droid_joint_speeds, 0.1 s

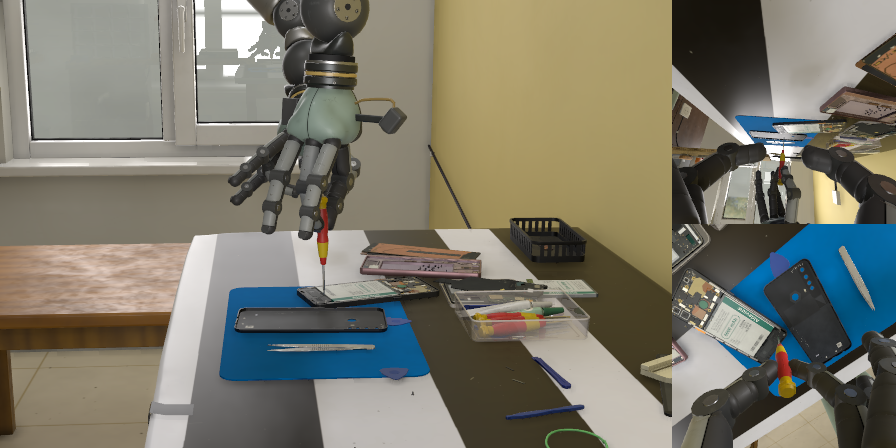R joints 102 -8 -124 105 -55 7 -39, 356 44 809, -6 -7 -100, -51 -86 9, 6, tips 0 -13 144, 23 78 145, 0 10 146, -23 78 145. L joints 74 82 -116 112 -31 24 -64, 348 270 788, 0 -71 -71, 100 0 0, 29, tips 0 24 129, 23 -102 129, 0 -23 131, -23 -103 129. Torso joints 723. Base. Camera 321 -1054 1051, 4 97 -22, 100 -4 0

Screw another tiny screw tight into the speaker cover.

[-0.19, -0.01, 0.12, 0.02, -0.31, -0.32, -2.11, 1.00, 0.000, 0.000, 0.000, 0.000, 0.000, 0.000, 0.000, 0.000, 0.000, 0.000, 0.000, 0.000, -0.05, -0.06, -0.03, -0.06, 0.07, 0.00, -0.01, 0.77, 0.000, 0.000, 0.000, 0.000, 0.000, 0.000, 0.000, 0.000, 0.000, 0.000, 0.000, 0.000, 0.027, 0.000, 0.000, 0.00]
